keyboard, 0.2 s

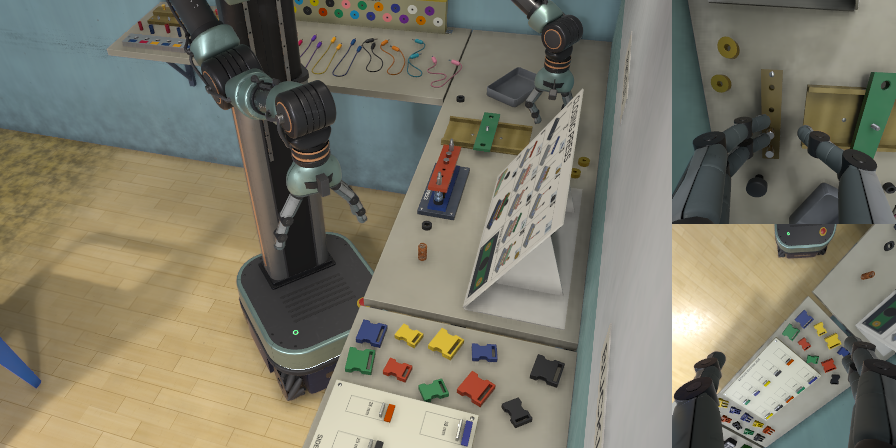R -86 780 839, 0 100 0, 90 0 44, 126, tips 0 -75 146, 12 74 147, -12 74 147. L 460 1011 1438, 0 100 0, -94 0 33, 29, tips 0 24 146, 12 -23 147, -12 -23 147. Base. Camera 1102, -5 68 73, 100 8 0

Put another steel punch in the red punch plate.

L> d17 f12 w9
